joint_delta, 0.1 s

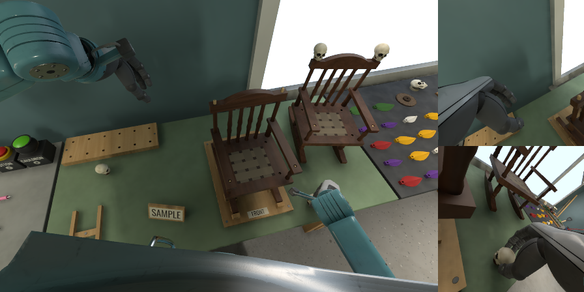R joints -7 21 -20 105 -19 -72 68, 364 -286 798, 0 -1 -100, 79 -62 0, 32, tips 15 22 125, 24 69 125, 6 69 125. L joints 61 60 -52 134 48 -87 91, 445 216 1141, 12 -32 -94, -93 -36 0, 34, tips 15 -23 124, 24 -71 126, 7 -71 125. Torso joints 416. Base. Camera 106 8 1459, 55 6 -84, 12 -99 0

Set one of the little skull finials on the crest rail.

R500500500500500500500485t500506499i500497499m500497499 Lt500501500i500500500m500500500 B500500500
